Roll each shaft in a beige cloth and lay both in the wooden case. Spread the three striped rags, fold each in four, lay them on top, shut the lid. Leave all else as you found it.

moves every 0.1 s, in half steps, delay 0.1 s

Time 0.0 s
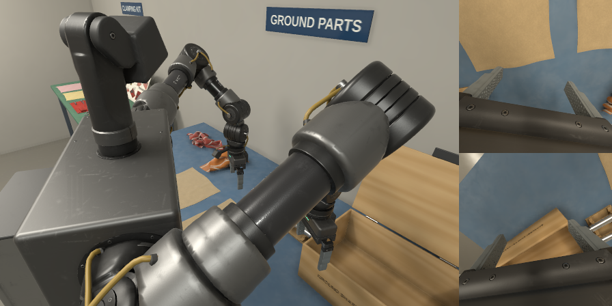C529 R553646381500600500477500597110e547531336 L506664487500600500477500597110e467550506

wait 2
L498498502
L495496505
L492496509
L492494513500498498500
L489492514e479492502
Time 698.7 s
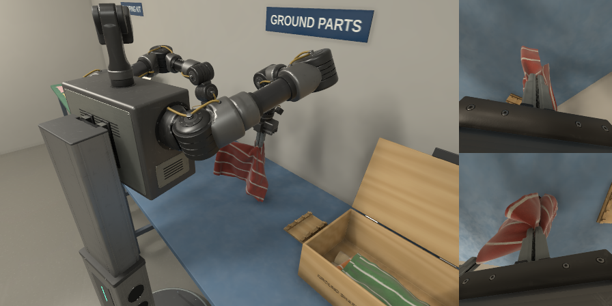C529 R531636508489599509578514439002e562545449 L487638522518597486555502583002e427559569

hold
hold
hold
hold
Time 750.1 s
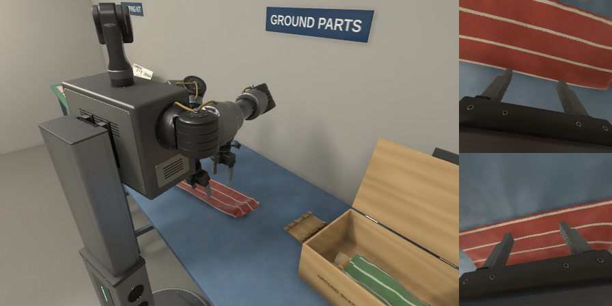C529 R490685524493599490579500438082e526580491 L469685496516597520578500438079e462584532

R498510498 L502512502
R497522495 L504524503
R495532491 L503534505
R497534493 L505534505e488536508
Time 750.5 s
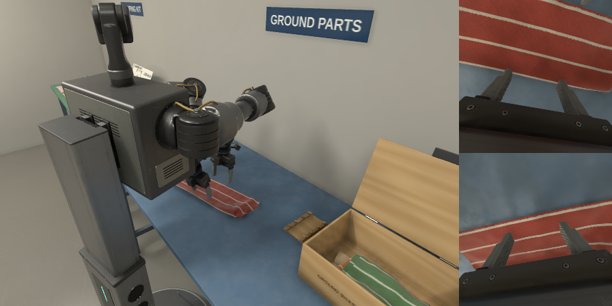C529 R490688523493599490579500438082e526582491 L470688497516597520578500438079e462586533

R497532493 L504532503e483546513
R497528493 L504528503e483542513
R497526493 L502524502
R499522496 L502520502
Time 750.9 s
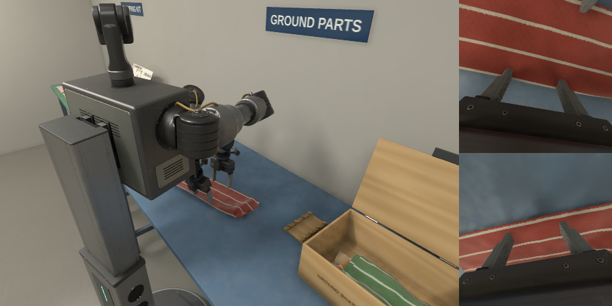C529 R489694522493599490579500438082e525587491 L470694497516597520578500438079e459594535

R500518498 L500516500
R498514500 L500512500
R498510500 L500508500
R500506500500500500497
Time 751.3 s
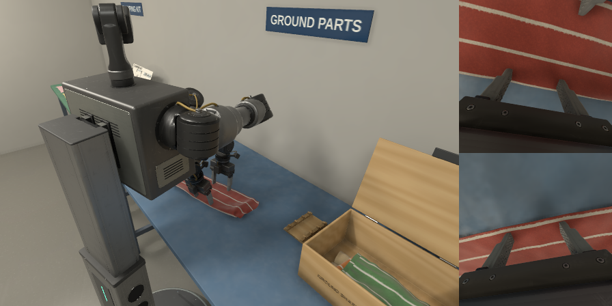C529 R489697521493599491579500438082e524590491 L471697497516597520578500438079e458597535

R500506500 L500506502
hold
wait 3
R500506500500500500495 L500506500500500502494
hold
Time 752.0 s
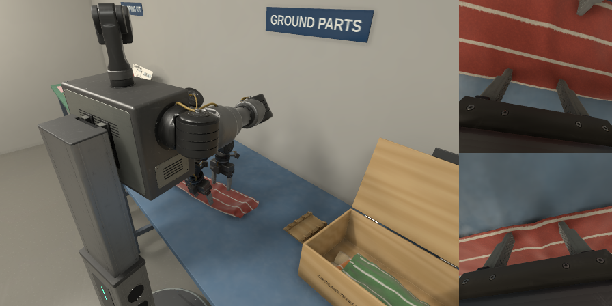C529 R489697521493599491579500438079e524590491 L471697497516597520578500438079e458597535

hold
L500506502500500500500
hold
hold
R502506500498500502494 L500504502500500500495
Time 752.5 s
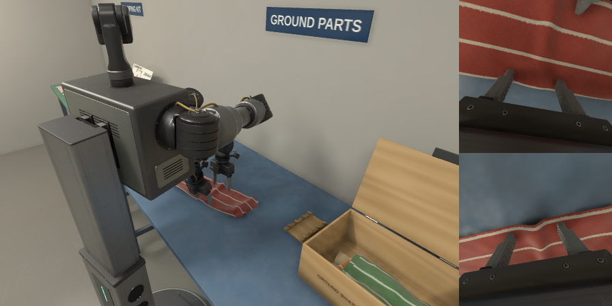C529 R489697521493599491579500438074e524590491 L471697497516597520578500438074e458597535

hold
hold
R500506498500500500500
hold
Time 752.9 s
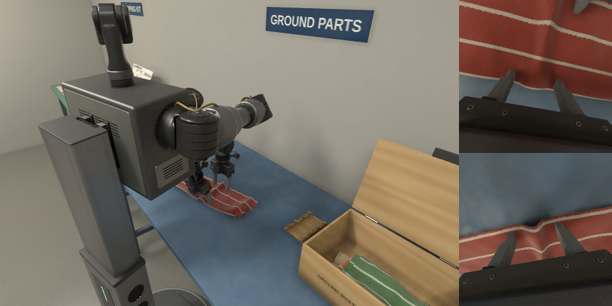C529 R489697522493599491579500438068e524590491 L471697497516597520578500438069e458597535

hold
R500506500500500500494 L500506502500500502494
hold
hold
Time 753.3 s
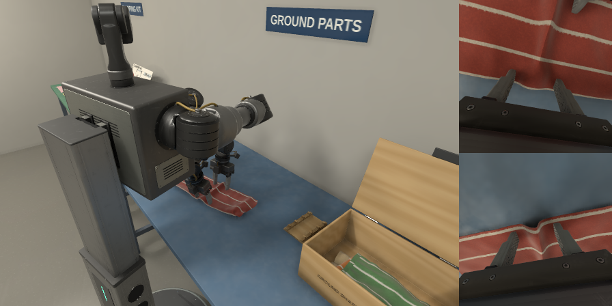C529 R489697521493599491579500438063e525590490 L471697497516597520578500438069e458597535

hold
hold
hold
R500506500498500500494 L500504502500500500494
hold
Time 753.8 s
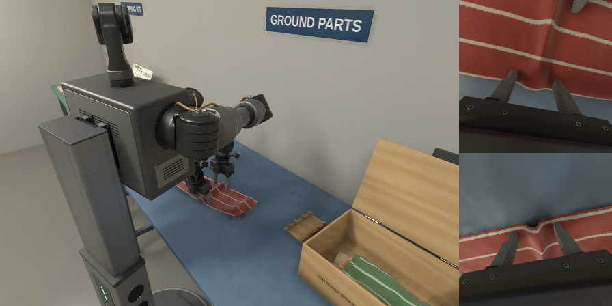C529 R489697521493599491579500438063e524590490 L471697497516597520578500438057e458597535

hold
R502506498
R502506498500500500495 L500506502500500500495
hold
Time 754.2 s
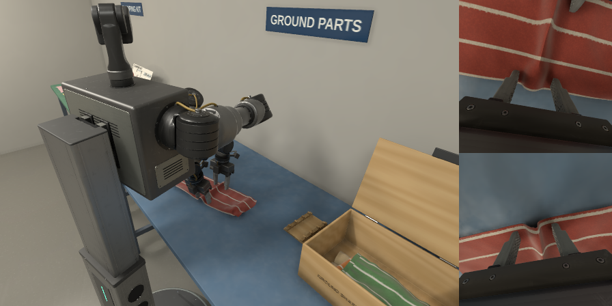C529 R489697521493599491579500438052e524590491 L471697497516597520578500438052e458597535

hold
hold
R500506498498500502494 L502504502500500500494
hold
hold
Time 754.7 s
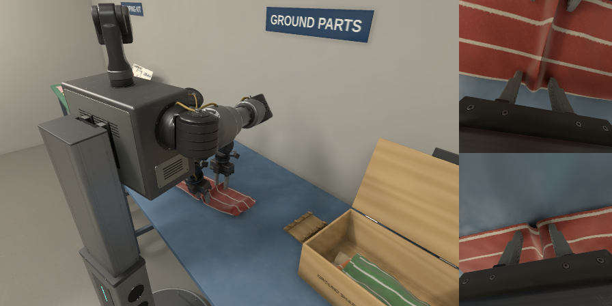C529 R489697521493599491579500438046e524590490 L470697497516597520578500438046e458597535

R502506500500500500500
R502506500500500500494 L500506502500500500494
hold
hold
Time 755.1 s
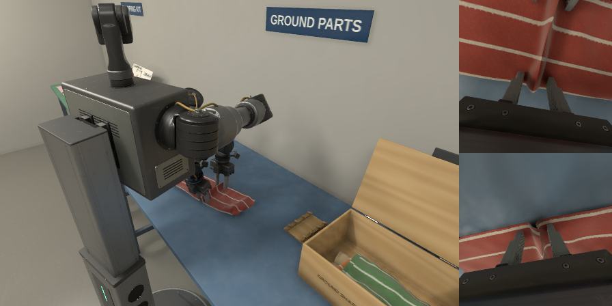C529 R489697521493599491579500438040e525590490 L471697497516597520578500438040e458597535

hold
R500506498500500500494 L500504502500498500494
hold
hold
hold
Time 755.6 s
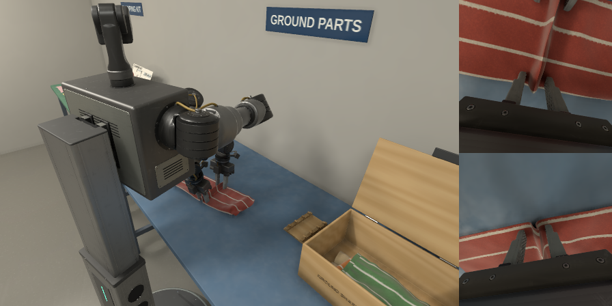C529 R489697521493599491579500438034e525590490 L470697497516597520579500438034e458598535

R500506500498500500495 L502506502500500500495
hold
hold
R500506498500500502494 L502506502500500502494
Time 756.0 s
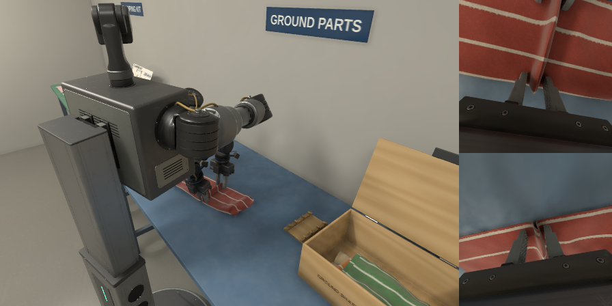C529 R489697521493599491579500438029e524590491 L471697497516597520578500438030e458598535

hold
L500504502500500500500
R502506498498500500494 L500504502500500500494
hold
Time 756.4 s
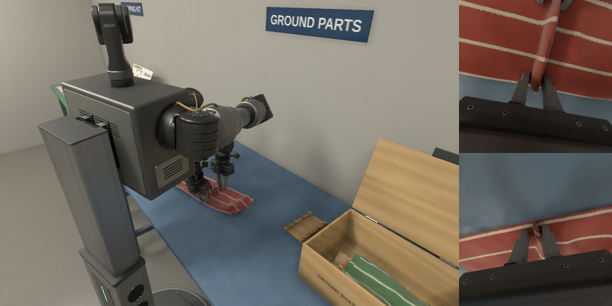C529 R489697521493599491579500438018e525590490 L471697497516597520578500438018e458597535

hold
hold
R502506500500500500494 L500506502500500500495
hold
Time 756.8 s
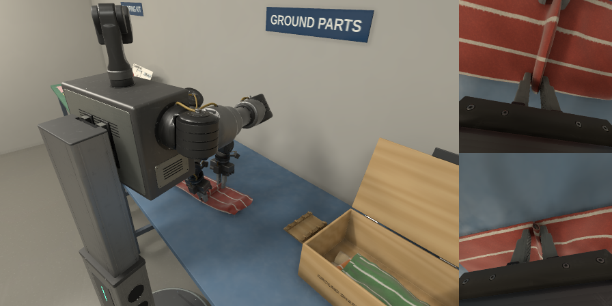C529 R489697521493599491579500438013e524590490 L471697497516597520578500438013e458597535

hold
hold
R500506500500500500494 L500504502500500500493
R500506500500500500494 L500504502500500500493
R500506500 L502506500
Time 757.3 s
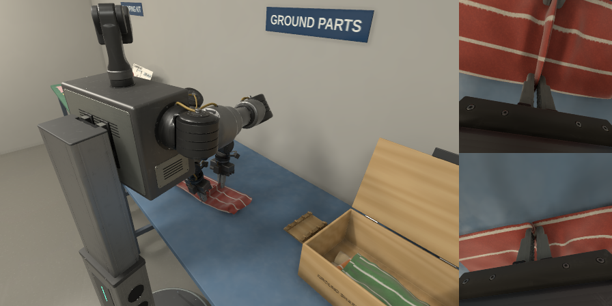C529 R489697521493599491579500438005e525590490 L470697497516597520578500438006e458597535

hold
hold
L502506500500500500490
hold
hold
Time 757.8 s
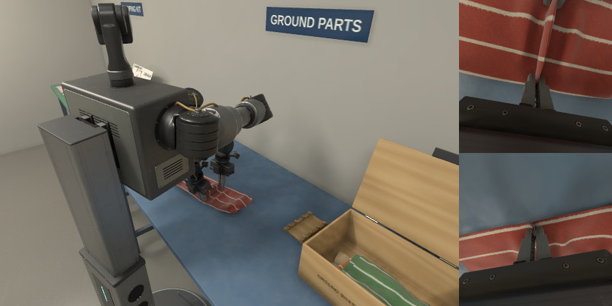C529 R489697521493599491579500438005e525590490 L470697497516597520578500438004e458598535

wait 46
R500494500 L502492502
R500480502 L502478502
R502466502 L504464503
R502458502 L502458500
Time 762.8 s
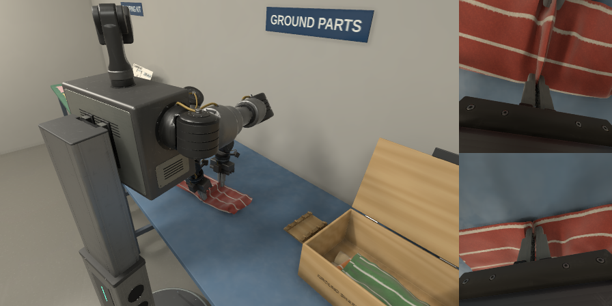C529 R489695522493599491579500438004e525589490 L471694498516597520578500438004e458596535

R500454500 L500456500
R500456502e503464505 L500456500
R500458502e504462503 L502456502
R502458502 L502458502
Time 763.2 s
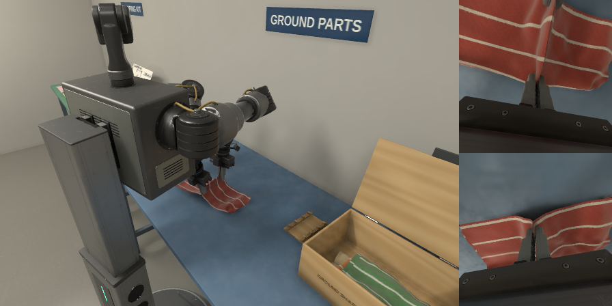C529 R489686522493599491579500438004e527582490 L471685498516597520578500438004e459589536

R502460500 L500462502e511448494
R502466502 L500466500e515440486
R500478500 L502478500
hold
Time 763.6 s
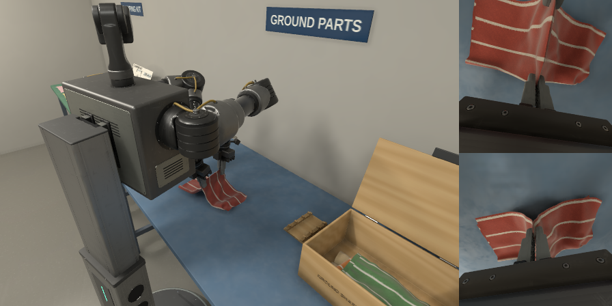C529 R490679522493599491579500438004e528576490 L471678498517597520578500438004e461579535

hold
hold
hold
hold
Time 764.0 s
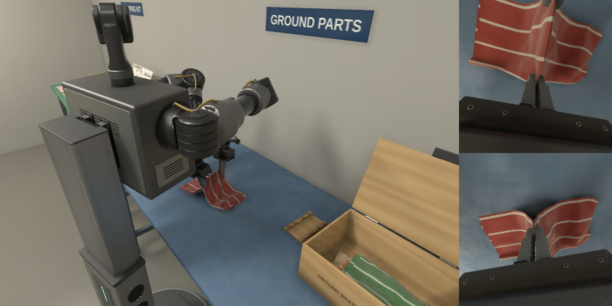C529 R490678522493599491579500438004e528575490 L471678498516597520578500438004e462578535

R500486500 L500486500
R501470504 L501470504
R503452509 L503452507
R503444509 L501444506
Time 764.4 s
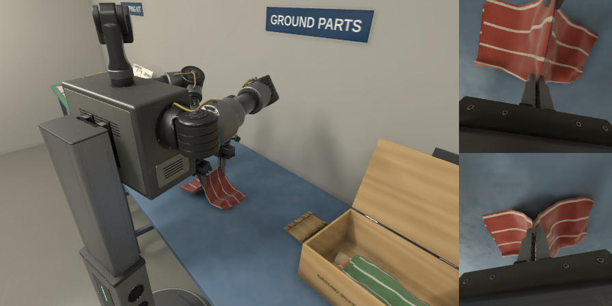C529 R490674523493599491579500438004e529573490 L472674499516597520578500438004e461575535

R505438509 L503438509e496430501
R505438507 L505438509e495414495
R503438507 L505438509e491416494
R503438507 L505438509
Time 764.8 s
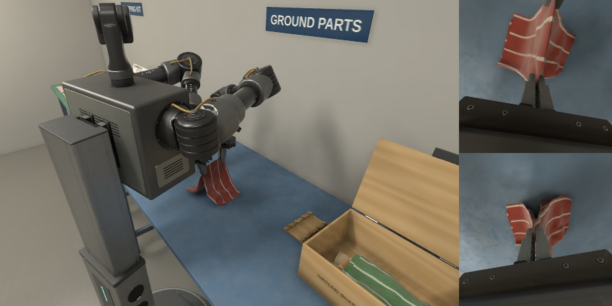C529 R491662525493599491579500438004e530565489 L472662501516597520578500438004e460562536

R502436511 L503438509
R505440509498502500500 L502440511
R505448505498508500500 L498448510500508500500
R509460497498516500500 L494460509500516500500
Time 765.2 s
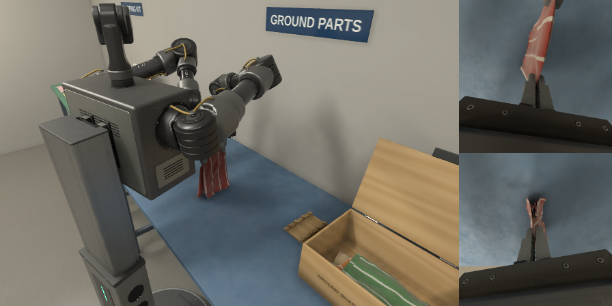C529 R491650526493599491578500438004e530556488 L473650502516597520578500438004e457549537

R510476492498524500500 L490476508498526500500
R510488488498532500500 L490486512498532500500
R511494486496536497500 L487492514498536500500
R511496486496536497500 L487496514496536497500
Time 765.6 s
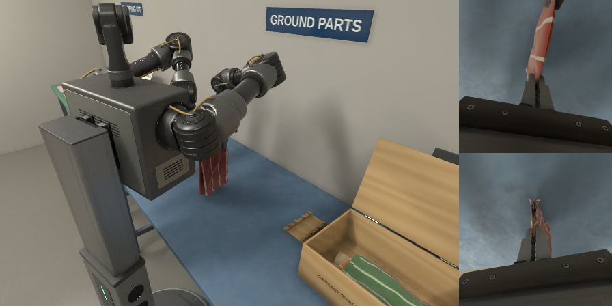C529 R493646524492599491566499425004e532553485 L471645504520597516565499424004e452545543

R509498483496536499500 L485498514496536497500
R507498481496536499500e521502485 L487498514496536497500
R506498479496536497500e519500487 L490498512498536500500
R504500476496536497500e521502485 L490500512498536500500
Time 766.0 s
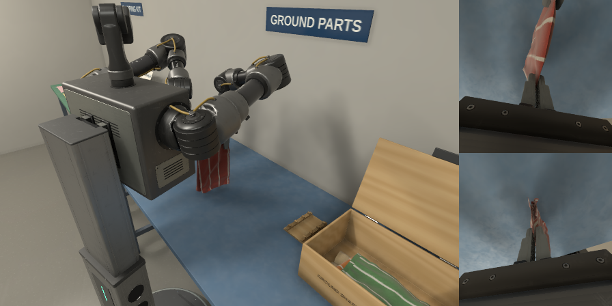C529 R495645521491599491545496411004e537554483 L469644507524597508545496411004e444547552

R502500476498536500500 L488500512496536499500
R501500474498536500500 L488502510496538497500
R496498475496536499500 L488500508496538497500e452516540
R493500472496536499500e512496488 L488500508496536499500
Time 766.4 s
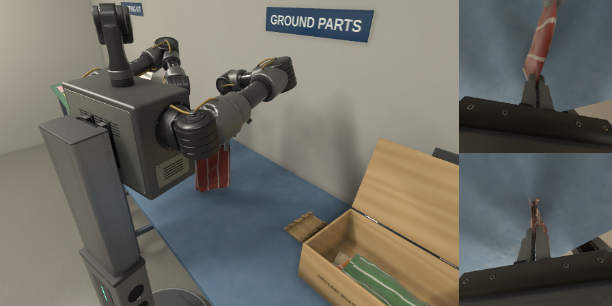C529 R496645516489599492521494402004e541555479 L466644510526596500521494402004e435550562

R491500468496536499500e513486486 L487500506496536499500
R490500464496536499500e515490484 L487500504496536499500
R486500463496536501500e517502485 L488500500498538500500
R483502460498536502500 L486500500498538502500
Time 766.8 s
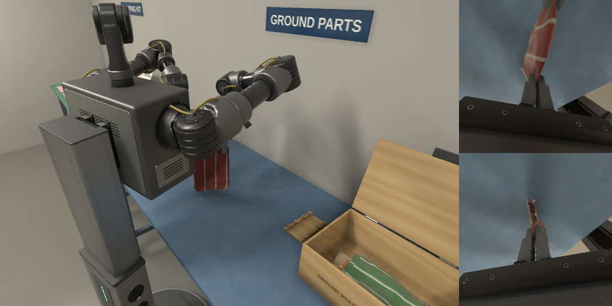C529 R494645510488599492496492400004e544554477 L464644511526596491496492400004e426554568

R481502460498536502500 L486500498498536502500
R479502458496536501500 L487500496496536501500
R477500459496536501500 L489502494496536501500
R475500459496536501500 L489502494496536501500
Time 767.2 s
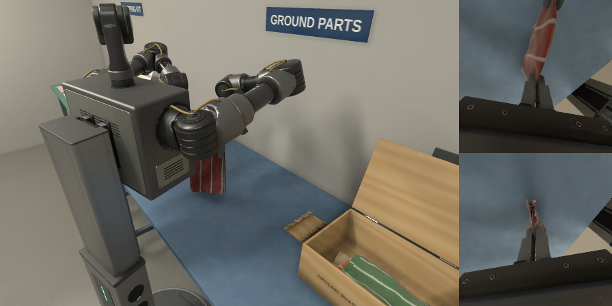C529 R490645502485599494472490405004e547556474 L461644510521596483471490405004e420556572

R475502459496536501500 L489502496496536501500
R474502461496536501500 L491502494498536502500
R473502461496536501500 L491502492498536502500
R474500465498532502500 L493502493498534502500
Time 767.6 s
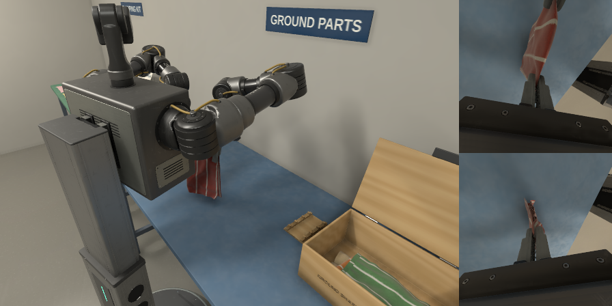C529 R485646494483598495449487415004e549558473 L459645509515596476449487415004e417559574

R482500476498522502500 L495500495498522500500
L498500498498510500500
hold
R500500500
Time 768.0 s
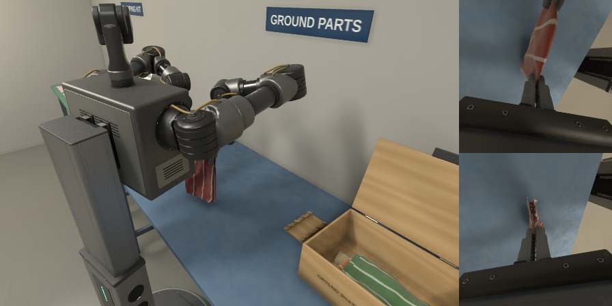C529 R482646490482598496439486422004e549560473 L459645508512596473438486423004e417560574

hold
hold
hold
hold
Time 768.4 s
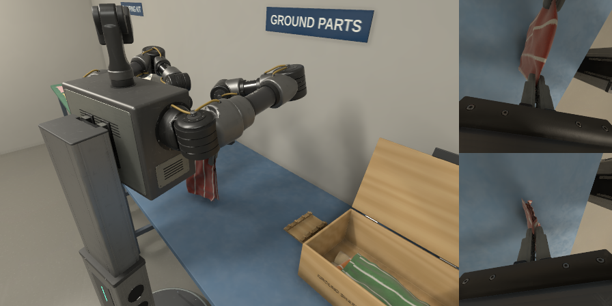C529 R482646490482598496439486422004e549560473 L459645508512596473438486423004e417560575

hold
hold
hold
hold
